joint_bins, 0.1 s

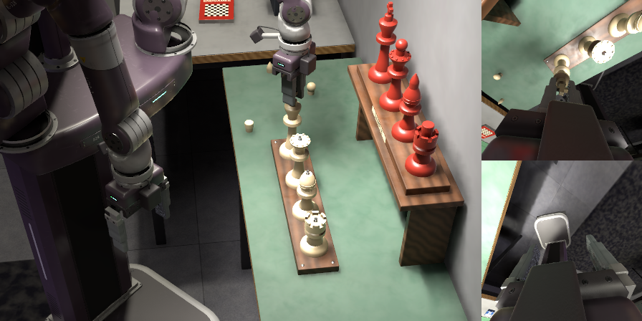R joints -8 12 29 126 0 13 8, 315 -152 202, 0 0 -100, 0 -100 0, 94. L joints 36 10 39 117 1 14 -35, 282 348 186, 1 0 -100, 3 -100 0, 23. Torso joints 806. Base. Camera 1049 -726 1163, -49 57 -66, 77 64 -2

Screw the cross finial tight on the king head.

128 128 128 128 128 128 128 255 128 128 128 128 129 128 84 41 128 128 128 128
